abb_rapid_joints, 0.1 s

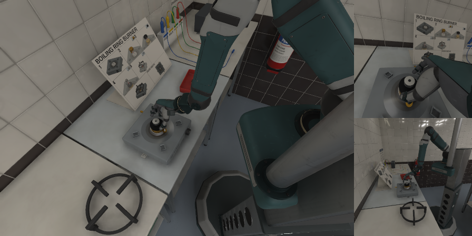R joints -64 44 129 -40 45, 248 472 111, -26 45 -85, 87 50 0, 43, tips 15 7 124, 15 87 126, 6 43 74. Torso joints 776. Base. Camera -167 387 705, 58 0 -81, -4 -100 -3
MoveAbsJ [-64.3,44.0,128.8,-39.9,45.1], vmax, fine, tool0;
g_MoveTo 43.2;
Set_thumb [15.4,7.0,124.2];
Set_index [14.9,86.9,125.7];
Set_middle [6.0,43.5,73.9];
Set_torso [776.4];
Set_base [0.0,0.0,0.0];

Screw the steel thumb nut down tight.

MoveAbsJ [-64.6,42.2,126.7,-32.1,37.2], vmax, fine, tool0;
g_MoveTo 43.0;
Set_thumb [15.4,7.1,124.3];
Set_index [15.0,87.5,125.6];
Set_middle [6.0,43.5,74.0];
